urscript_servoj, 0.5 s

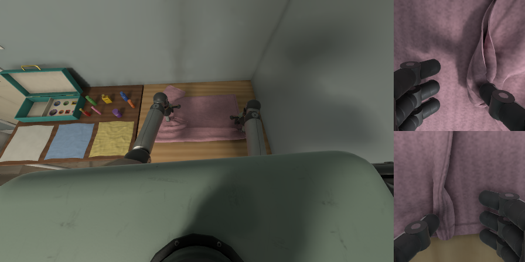R joints 7 1 11 80 6 -87 -16, 488 -329 32, -1 0 -100, 100 -2 -1, 41, tips 0 -30 145, 23 28 146, 0 29 147, -23 28 147. L joints 20 -3 -9 62 2 -73 8, 610 158 37, 17 -1 -99, -99 0 -17, 40, tips 0 30 145, 23 -28 147, 0 -28 146, -23 -27 146. Torso joints 924. Base. Head -4 66. Camera 113 -5 847, 40 -3 -91, -7 -100 0
servoj([0.1135, 0.0215, 0.1972, 1.3994, 0.1092, -1.5209, -0.2873]) # right
rq_move(173) # right
set_thumb([0.000, -0.030, 0.145]) # right
set_index([0.023, 0.028, 0.146]) # right
set_middle([0.000, 0.029, 0.147]) # right
set_ring([-0.023, 0.028, 0.147]) # right
servoj([0.3564, -0.0456, -0.1597, 1.0838, 0.0291, -1.2704, 0.1370]) # left
rq_move(173) # left
set_thumb([0.000, 0.030, 0.145]) # left
set_index([0.023, -0.028, 0.147]) # left
set_middle([0.000, -0.028, 0.146]) # left
set_ring([-0.023, -0.027, 0.146]) # left
set_torso([0.924])
set_base([0.000, 0.000, 0.0000])
set_head([-0.0704, 1.1512])

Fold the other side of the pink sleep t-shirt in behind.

servoj([0.1630, 0.0281, 0.1905, 1.3325, 0.1088, -1.5031, -0.2809]) # right
set_middle([0.000, 0.028, 0.147]) # right
servoj([0.4369, -0.0602, -0.1571, 0.9641, 0.0287, -1.2328, 0.1392]) # left
rq_move(172) # left
set_index([0.023, -0.028, 0.146]) # left
set_middle([0.000, -0.028, 0.147]) # left
set_ring([-0.023, -0.028, 0.146]) # left
set_base([0.000, 0.000, -0.0001])
set_head([-0.0725, 1.1502])
